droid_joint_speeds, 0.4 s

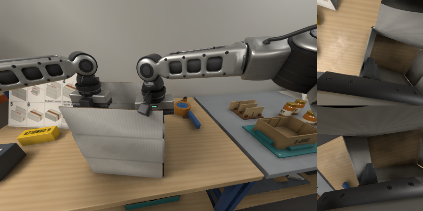R joints 114 9 -106 85 113 -85 -109, 435 2 154, 1 -6 -100, 0 100 -6, 0. L joints 109 44 -100 93 101 -94 48, 474 223 157, 1 5 -100, -1 -100 -5, 0. Torso joints 347. Base. Camera 130 -1 425, 87 -1 -50, -1 -100 0

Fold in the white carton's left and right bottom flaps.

[0.02, 0.08, 0.24, -0.05, 0.10, 0.07, -0.03, 1.00, 0.07, 0.00, 0.18, -0.10, 0.29, 0.02, -0.03, 1.00, 0.000, 0.000, 0.000, 0.000]
